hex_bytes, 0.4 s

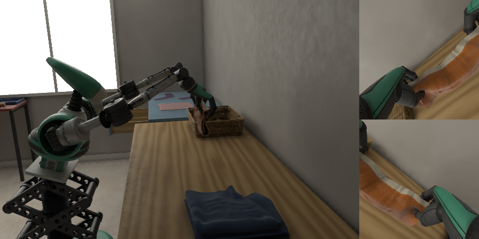R 105 358 1526, 4 100 -1, 99 -3 10, 9, tips 17 40 123, 22 64 126, 4 64 126, -13 58 122, -28 58 109. L 86 355 1744, 3 100 1, -100 3 1, 8, tips 18 -40 122, 22 -64 126, 4 -63 126, -13 -60 123, -27 -58 109. Base. Camera 1393, -1 24 97, 100 4 0

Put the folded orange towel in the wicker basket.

800800800800800800FFF800800800800800800800800800800800800800800800800800800800800800FFF80080080080080080080080080080080080080080080092FD597FA
